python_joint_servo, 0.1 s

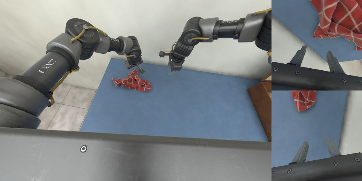R joints 97 23 -117 92 -60 -5 63, 596 -191 206, 21 3 -98, 97 10 21, 50. L joints 86 -4 -126 61 -49 -16 8, 683 47 130, 49 4 -87, -42 89 -20, 59. Torso joints 827. Base. Head 3 60. Camera 117 3 746, 50 3 -87, 5 -100 0
right.servo_j([1.685, 0.401, -2.038, 1.600, -1.047, -0.090, 1.091])
right.gripper.move(0.050)
left.servo_j([1.495, -0.074, -2.191, 1.067, -0.851, -0.284, 0.141])
left.gripper.move(0.059)
torso.move(0.827)
base.move(0.000, 0.000, 0.000)
head.move(0.051, 1.048)

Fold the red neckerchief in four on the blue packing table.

right.servo_j([1.685, 0.400, -2.038, 1.599, -1.047, -0.089, 1.091])
left.servo_j([1.457, -0.074, -2.196, 1.024, -0.792, -0.315, -0.023])
torso.move(0.826)
